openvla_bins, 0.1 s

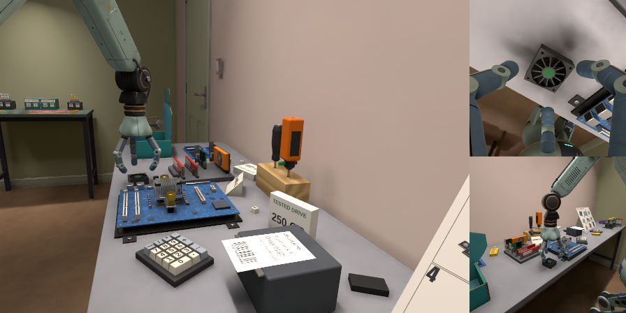R -293 26 853, -5 97 24, 47 23 -85, 74, tips 0 -45 146, 39 22 146, -39 23 146. Base. Camera 303, 4 -97 -25

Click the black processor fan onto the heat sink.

128 134 130 128 128 128 133 128 128 128 128 128 128 128 128 128 128 128 128
